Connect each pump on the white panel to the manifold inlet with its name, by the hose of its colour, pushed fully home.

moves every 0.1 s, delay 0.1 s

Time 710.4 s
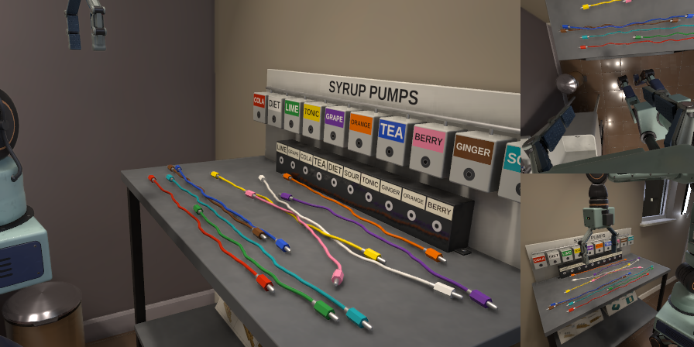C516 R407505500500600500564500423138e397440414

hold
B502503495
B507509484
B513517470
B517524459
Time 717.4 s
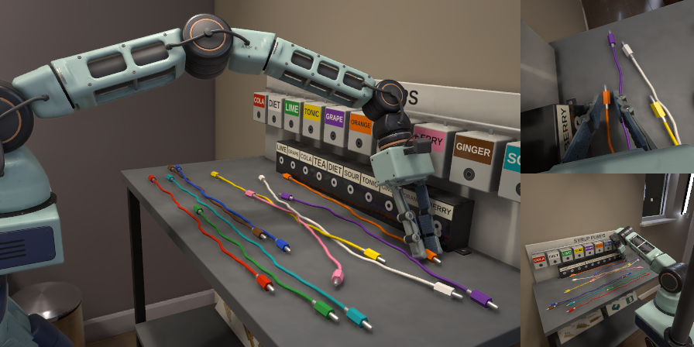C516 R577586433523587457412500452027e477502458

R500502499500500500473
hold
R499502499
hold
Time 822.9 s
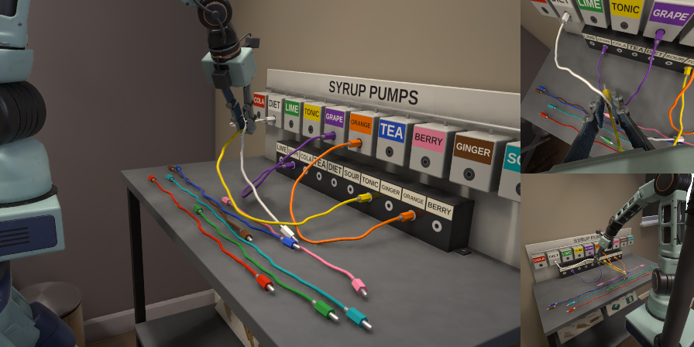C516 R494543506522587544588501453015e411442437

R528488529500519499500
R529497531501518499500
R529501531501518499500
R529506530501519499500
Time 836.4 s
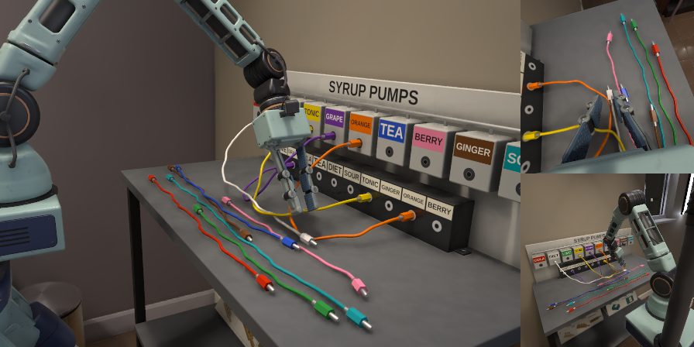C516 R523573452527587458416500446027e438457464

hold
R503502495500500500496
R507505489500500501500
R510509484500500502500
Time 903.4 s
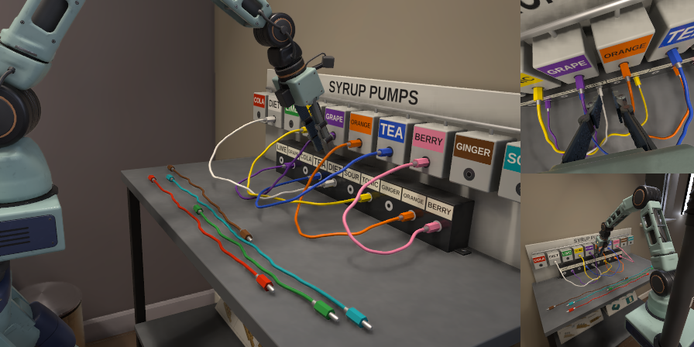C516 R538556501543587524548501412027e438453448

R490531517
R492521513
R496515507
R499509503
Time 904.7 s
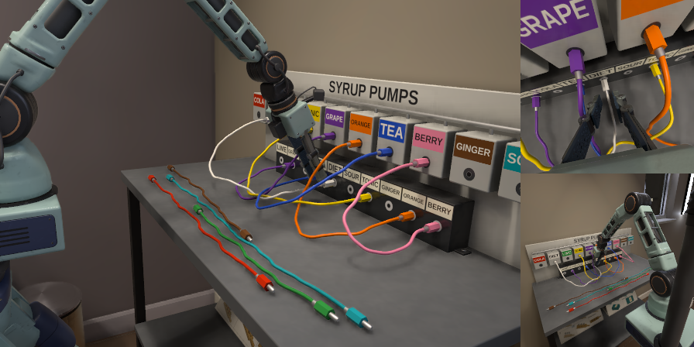C516 R535572507544587524548500412027e444459456

R503514503
R503509502
R502505501
hold
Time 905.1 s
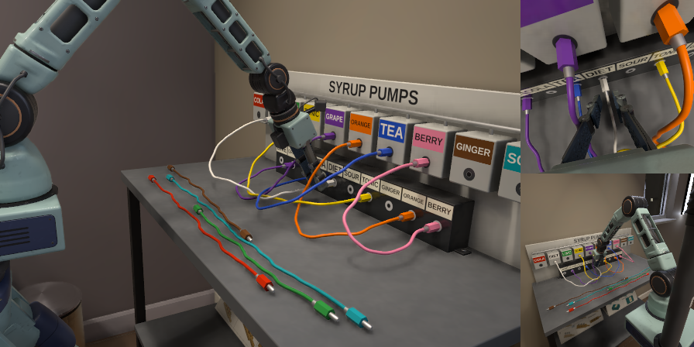C516 R537578508544587524548500412027e448462458

hold
R500499500499500500473
hold
hold
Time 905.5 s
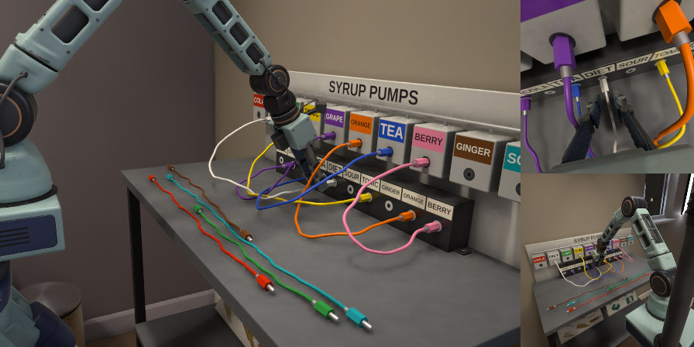C516 R537579508544587524548500412025e448462459

R500500500
hold
hold
hold
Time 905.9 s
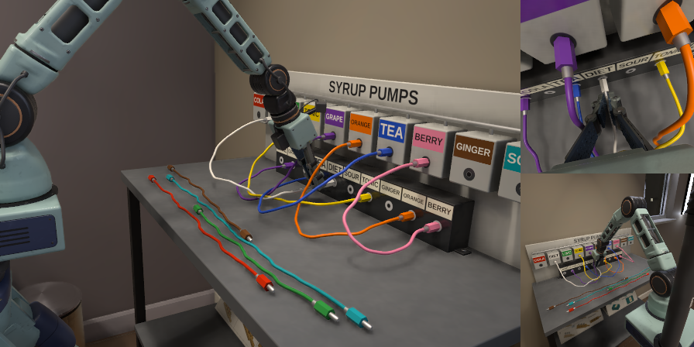C516 R537579508544587524548500412007e448462459

hold
hold
hold
R502500502
R505500503
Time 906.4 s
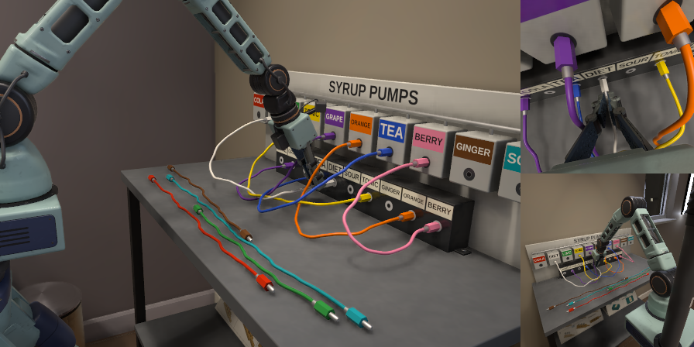C516 R537579508544587523548500412007e448462459

R507499504
R509499505
R511499507
R513499508
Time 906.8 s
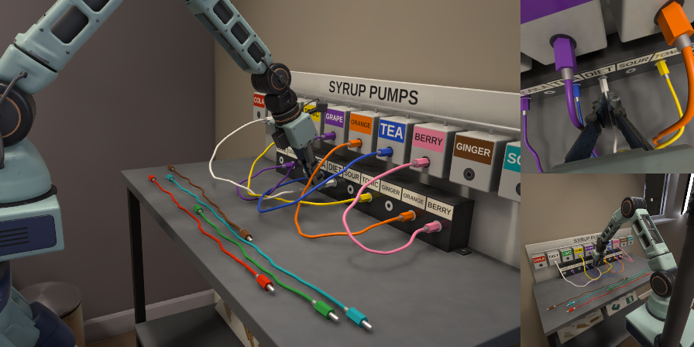C516 R537579508542588523548500412007e448463459

R516499509
R518499510
R520498512
R522498513
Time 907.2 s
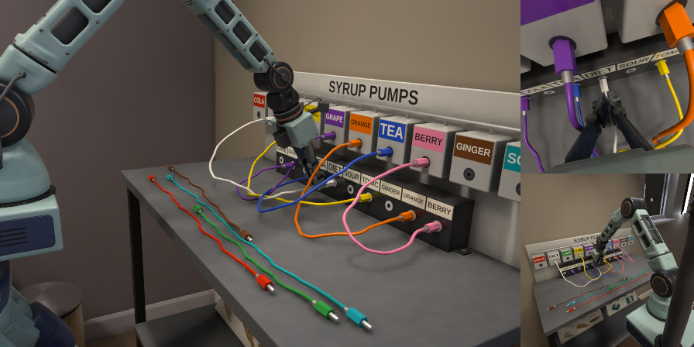C516 R537579508540589522548500412007e449464459

R522497512
R521496511
R520498512
R519500513
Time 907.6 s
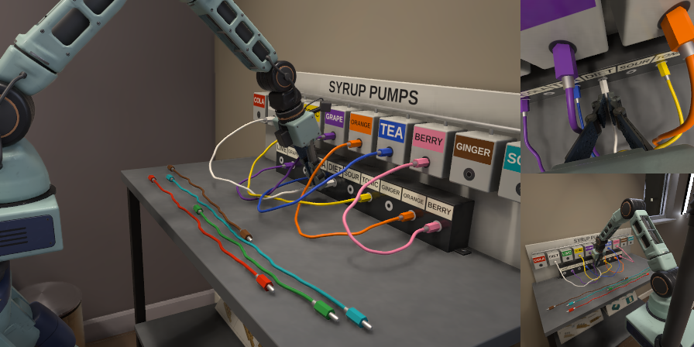C516 R538578509539589521548500412007e450465460

R516501511
R516499511
R517500511
R516501510
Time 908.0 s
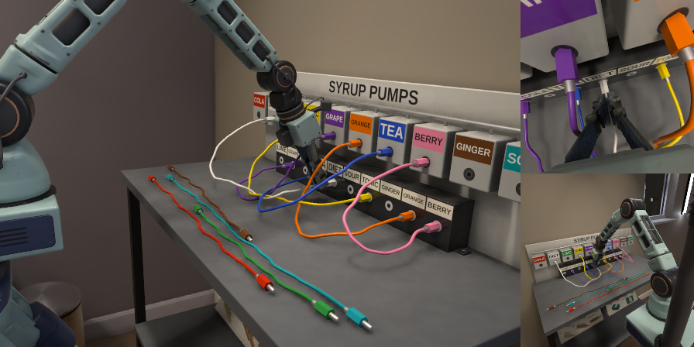C516 R539578509541589522548500412007e450465460

R511501507
R506502504
R503502502
R501502501
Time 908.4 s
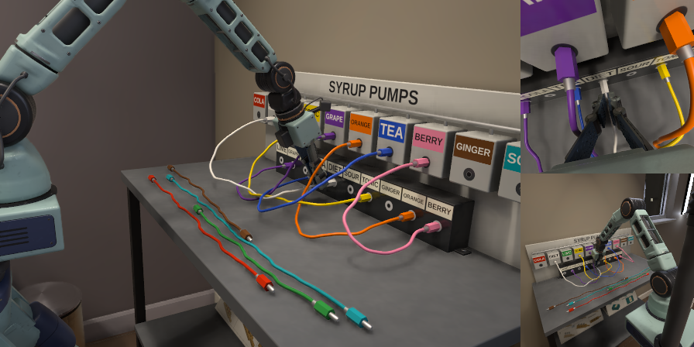C516 R539578509542588523548500412007e449464459

hold
hold
R501501501501500500520
hold
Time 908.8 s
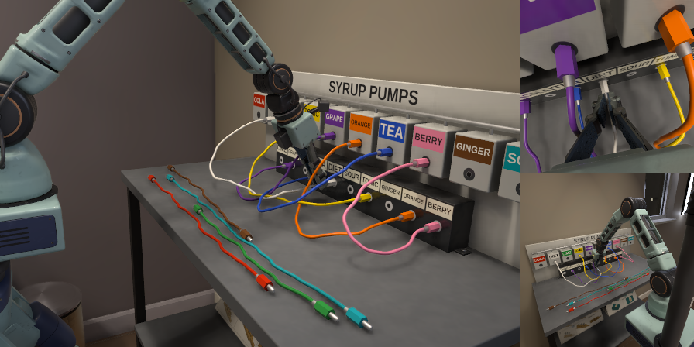C516 R539578509543587523548500412007e449463459

R500501501500500499500
hold
R499500500
R496494497
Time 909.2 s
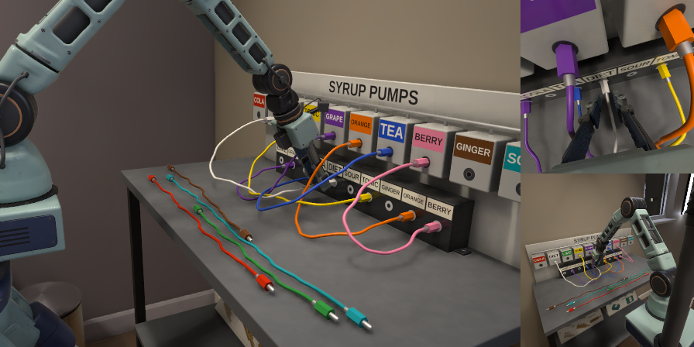C516 R539578509544587524548500412027e449463459

R492486495
R486476493
R482468490e477479484
R479461488
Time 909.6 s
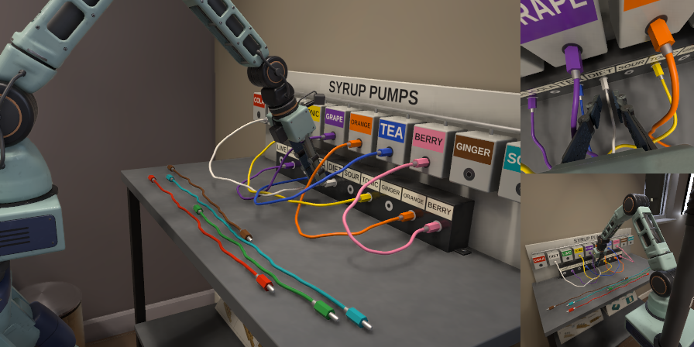C516 R535572507544586524548500412027e444459457

R478457487
R477454488
R478455488
R481459489
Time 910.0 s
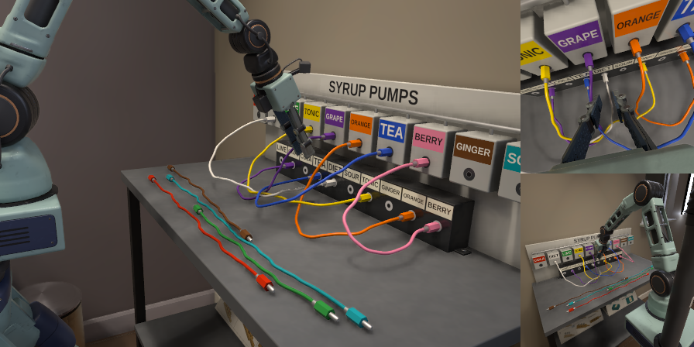C516 R525554502544586524548500412027e429448448

R484465490
R488473493
R492482495
R496492498
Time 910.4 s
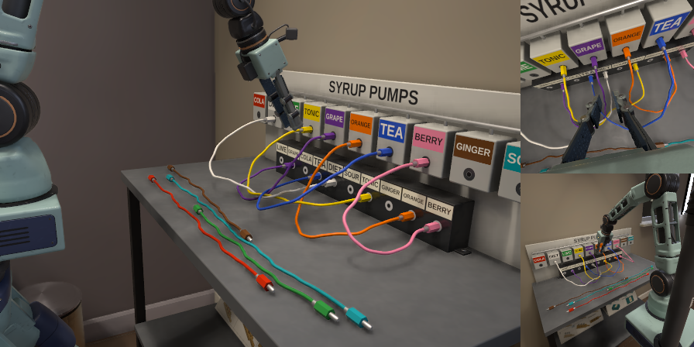C516 R518539498544586524548500412027e416443443

hold
R500500500
hold
hold
B500498500
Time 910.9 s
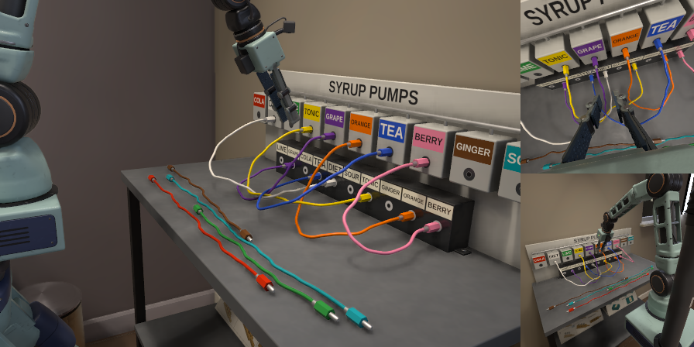C516 R517536497544587524548500412027e415443443

B500492500
B500484499
R501500499 B500478499
B500478499
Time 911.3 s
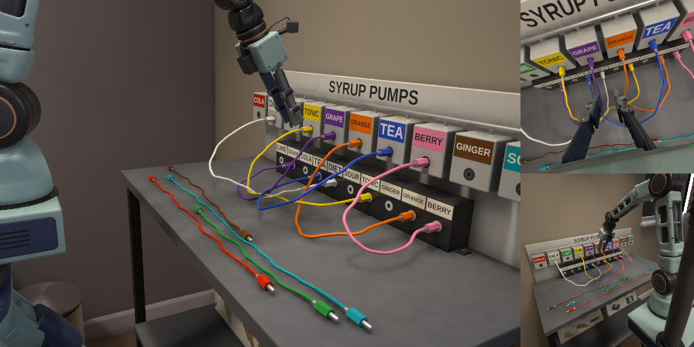C516 R519536493544587524548499412027e416443440

B500484499
hold
hold
hold
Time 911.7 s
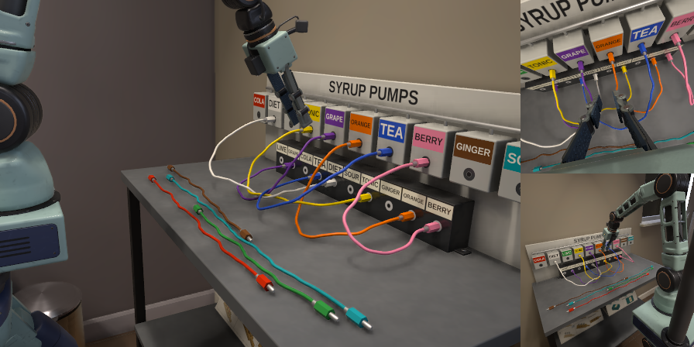C516 R522536487544587524548500412027e420443434

R498502498500503500500 B500499500
R496504495500506500500
R493506493500510500500
R491509491500513500500
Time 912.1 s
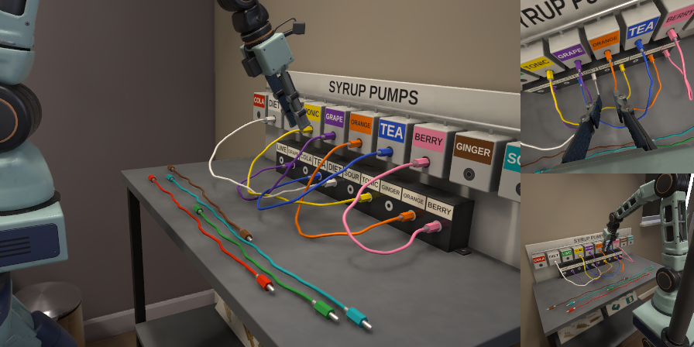C516 R521538486545587521542500409027e419442434

R489511490500516500500
R489513487500518500500
R488512488500518500500
R488512488500518500500
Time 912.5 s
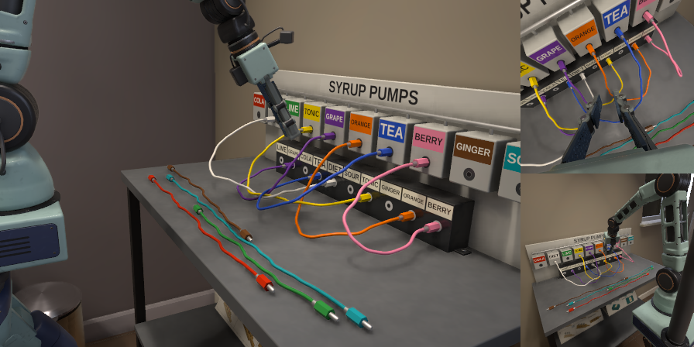C516 R516543481549587509519500402027e416442435

R489512488500518500500
R489513488500519501500
R489513488500519501500
R488512488500519500500
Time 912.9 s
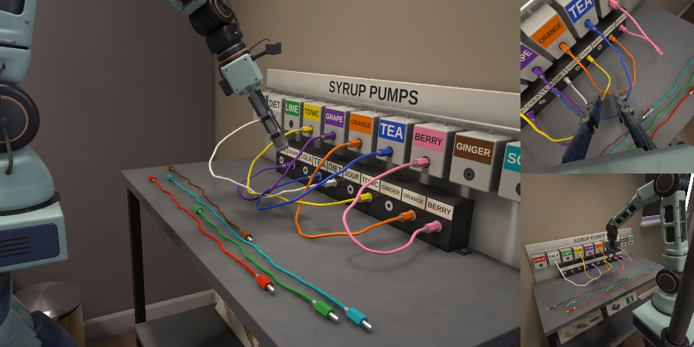C516 R511548476550587496491500400027e415442437

R489512487500518500500
R489513487500518500500
R489513488500518500500
R489512488500519500500
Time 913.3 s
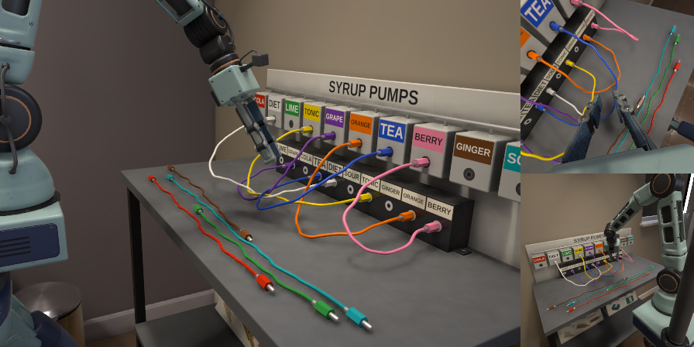C516 R506553471547587482465500406027e416443439

R490512488500518500500
R490513488500518500500
R489512488500518500500
R489512487500518501500
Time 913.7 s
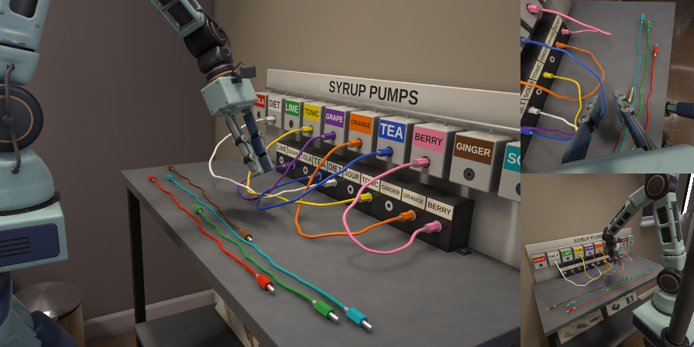C516 R501559465541586470440500420027e419444443

R490512487500518501500
R491513488500518500500
R491514488500519500500
R491514489500518500500
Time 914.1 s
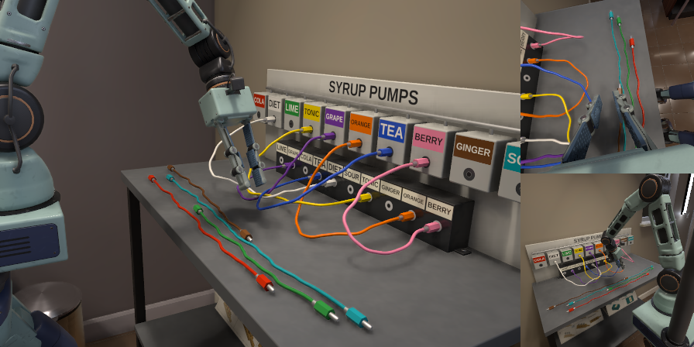C516 R497564460531587460421500439027e423446447

R493515491500516500500
R496515494500513500500
R498514496500509500500
R499511498500505500500
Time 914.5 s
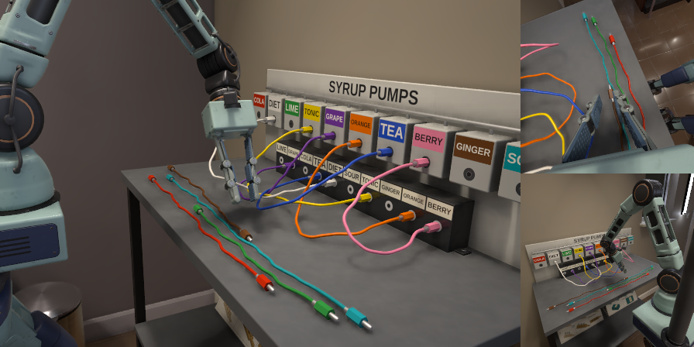C516 R494571457521587455409500459027e428449451

R499506500
R500503500
hold
hold
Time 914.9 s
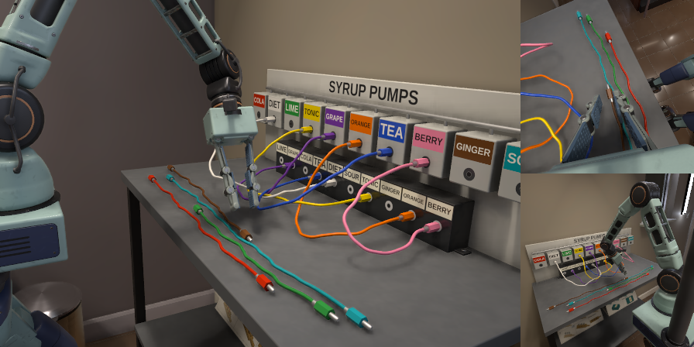C516 R494573456520587454408500461027e430450453

hold
R500506496500499501500
R501513491e508503498
R501519490501499501500
R501522494
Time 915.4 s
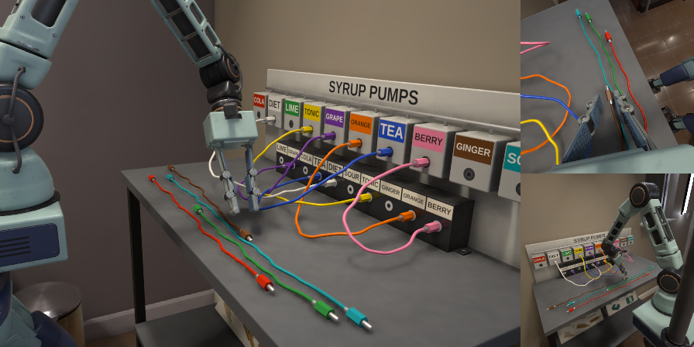C516 R494576454519587454408499460027e432451453

R500521497
R500516499
R500510499
R501506500
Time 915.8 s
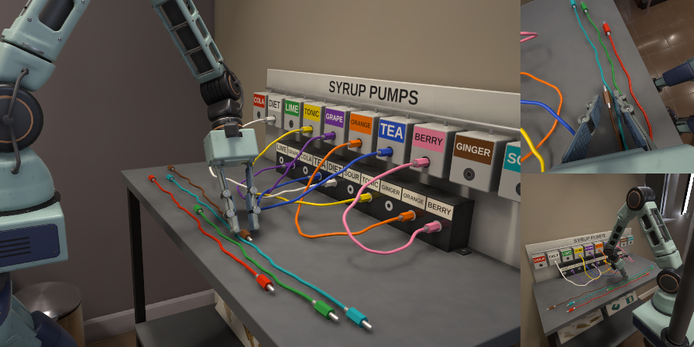C516 R494585453519587455408499460027e436454456

R501505500
R501505501500499500472
hold
R502505501
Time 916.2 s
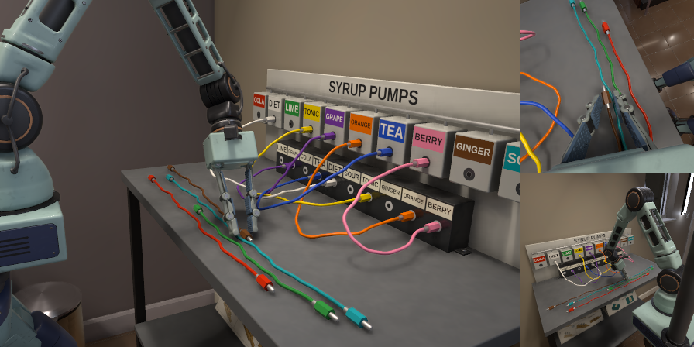C516 R494585452519587454409499460027e437454456

hold
hold
hold
hold
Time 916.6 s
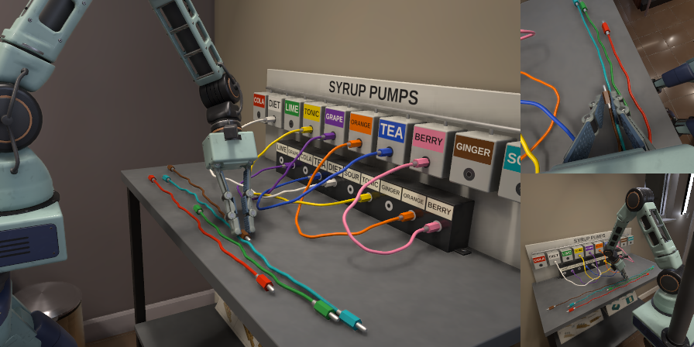C516 R494585452519587454409498459016e437455456

hold
R502497505
R501488509501498499500
R499475508501493499500
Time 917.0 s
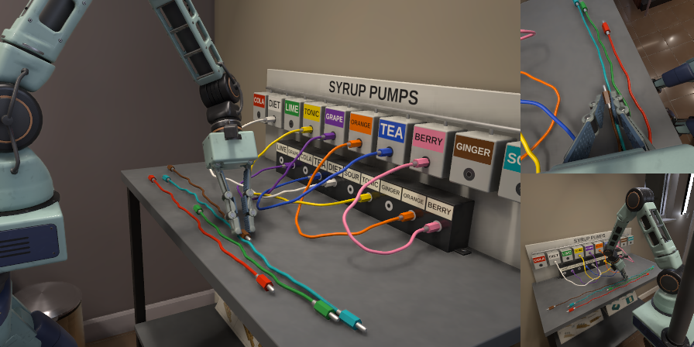C516 R494585453519587455409499459016e436454456

R499464507500488500500
R502458504500484500500
R507455502500482500500
R511455497500481500500
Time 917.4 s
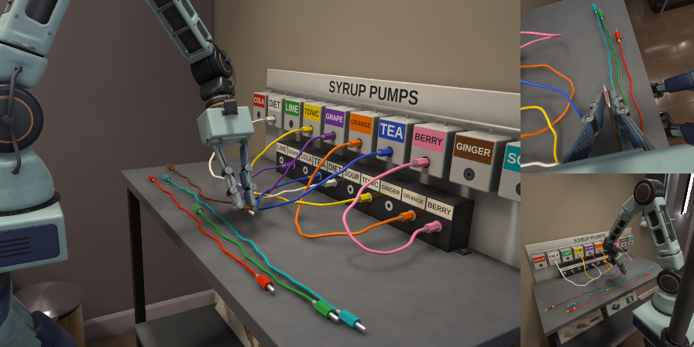C516 R494571456527587459417500445015e426447449

R516457495499482500500
R521460493499482500500
R526463490499481500500
R532471487500481500500
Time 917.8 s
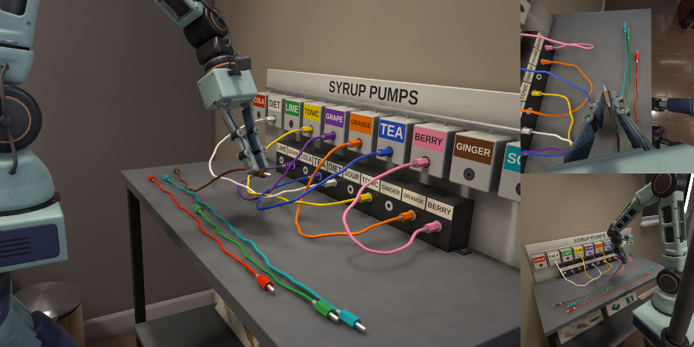C516 R501552454537587468435500424015e414442437

R536478486500482499500
R540485485499482499500
R542490484499481499500
R544495483500481499500
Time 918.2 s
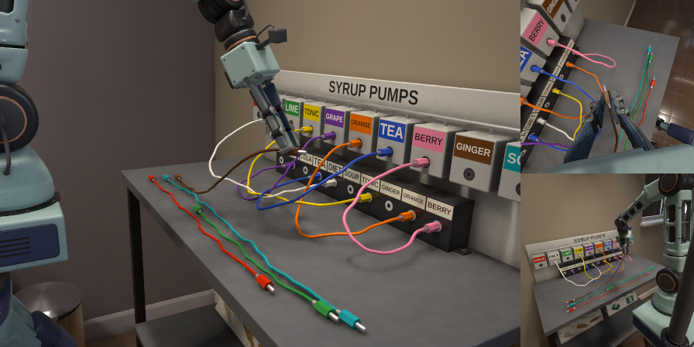C516 R516542448545587479459500409015e413441433

R544498483500481499500
R544500482500480499500
R544501482500481500500
R544500483500481499500
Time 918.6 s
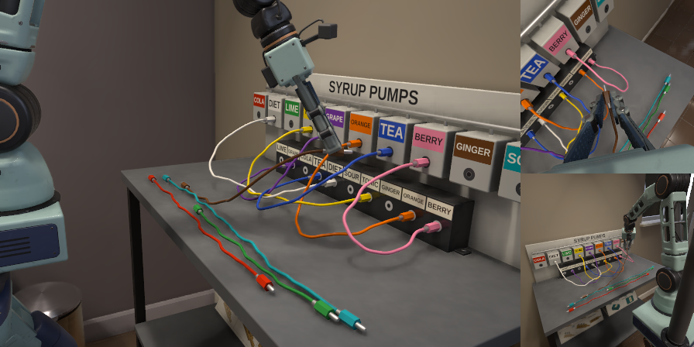C516 R535540440549587493486500401015e422443432

R544501484500481499500
R544502483500481499500
R544504483500481499500
R544506484500481499500
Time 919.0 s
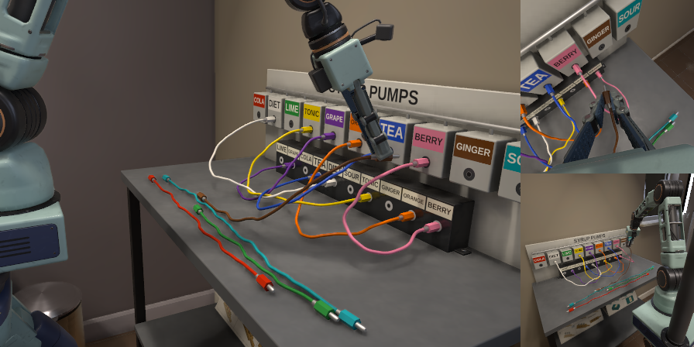C516 R554541433549587507514500401015e438449425

R542509485500481499500
R538513489500483499500
R532516494500486499500
R524513500500492499500
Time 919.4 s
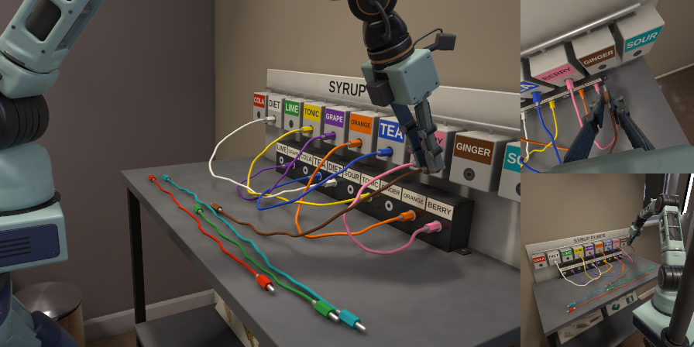C516 R572544426545587521541501409015e456462414

R515509503
R507505504
R503503502499500500500
hold
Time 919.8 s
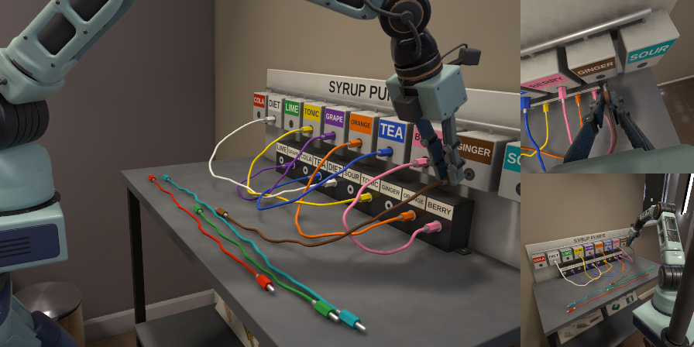C516 R580549426544587524548500412015e464470412

hold
hold
R502497503
R504495505499500502500
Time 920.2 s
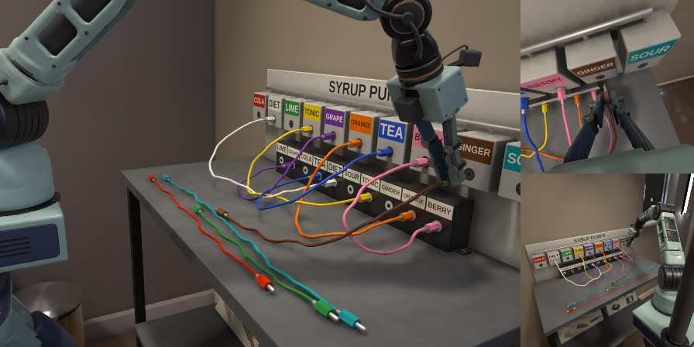C516 R580549426544587524548500412015e464470412

R505496505
R505498504499500501500
R505499503
R505499503
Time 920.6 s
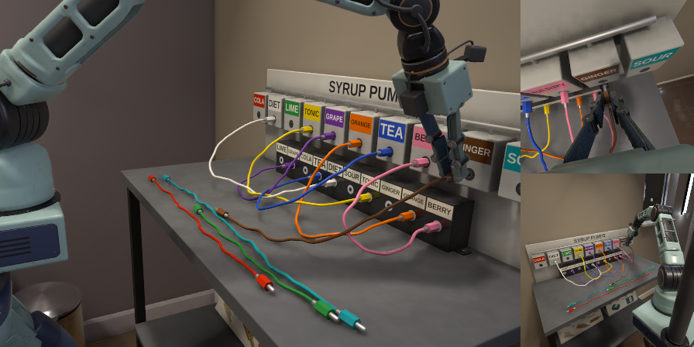C516 R582547428542588523548500412015e466472414

R505500503
R505500503
R506500503
R507500504
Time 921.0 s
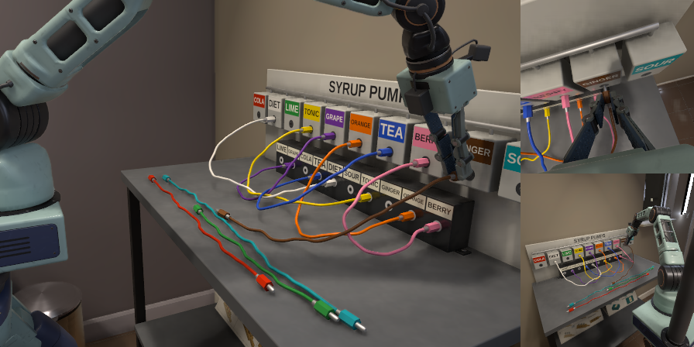C516 R584547430542588522548500412015e468475415

R510500506
R512500507
R510500506
hold
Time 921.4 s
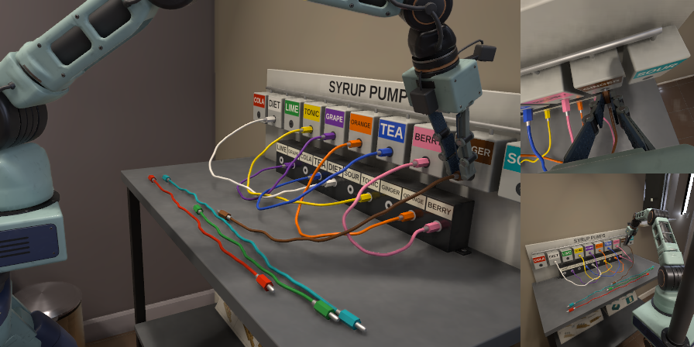C516 R586547430540589522548500412015e471478417

hold
R504500502500500499510
R501501500500500500505
R498503499
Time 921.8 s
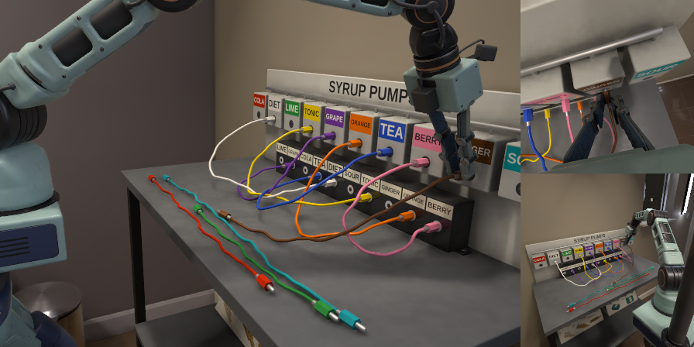C516 R587547431540589522548500412017e472479417

R496504498501501498500
R498503499
R499504500
R500503500500499499500
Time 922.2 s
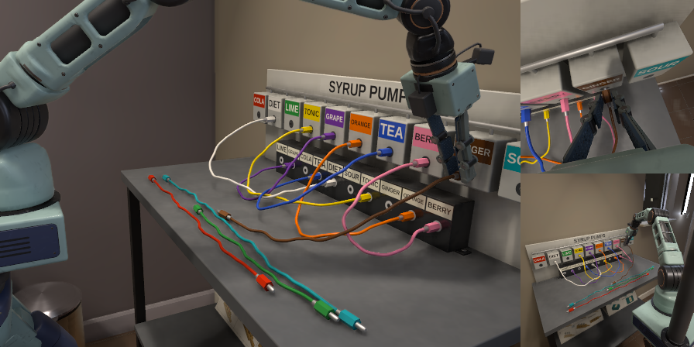C516 R586548430541588522547500412021e470477416

hold
hold
R499500500500500500479
hold
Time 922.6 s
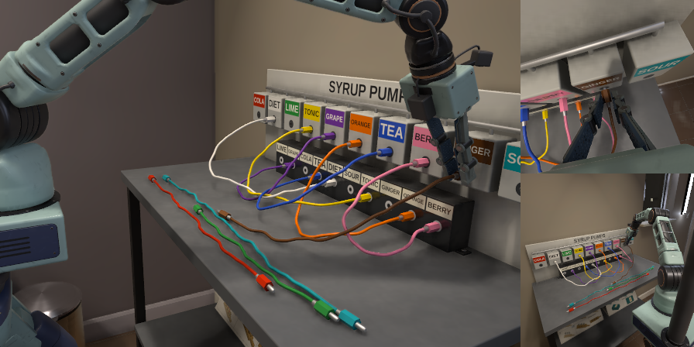C516 R586549430542588522548500412021e470476416

R500500500
hold
hold
hold
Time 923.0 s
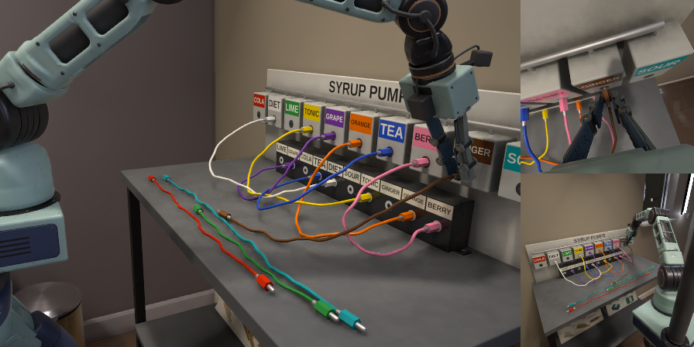C516 R586549430542588522548499412021e470476416

hold
hold
hold
hold
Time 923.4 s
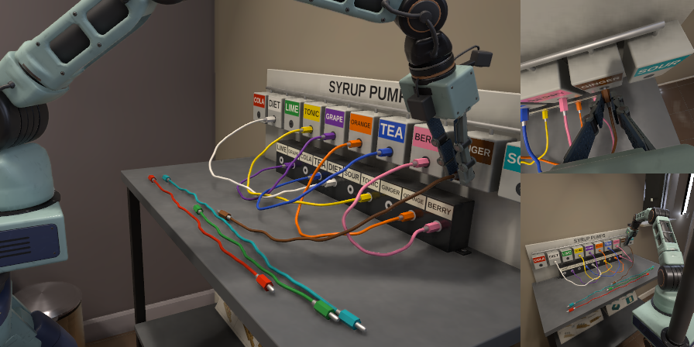C516 R586549430542588522548499412016e470476416

hold
R503500502
R506500504
R510499506
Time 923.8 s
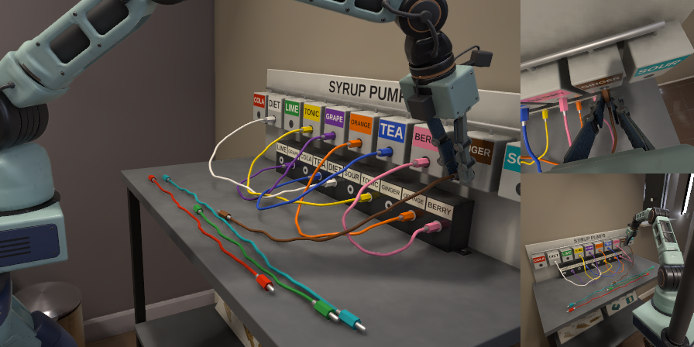C516 R586549430542588522548500412015e470477416

R513499508
R516499509
R518499510
R518500511
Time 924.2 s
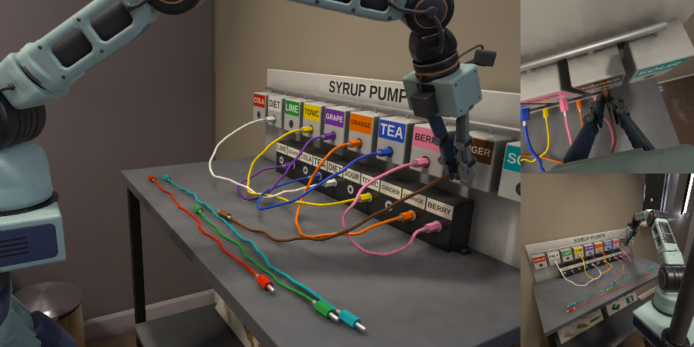C516 R586549430539590522548500412015e473480417

R517500510502501496500
R509500505
R505500503
R502500502
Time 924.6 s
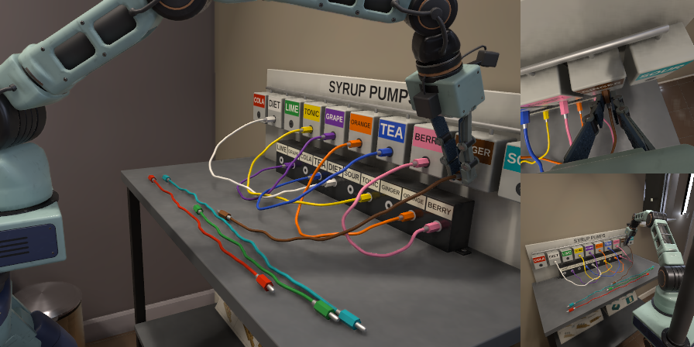C516 R587549431539589522548501412015e473481417

R501500501
R501500501
hold
hold
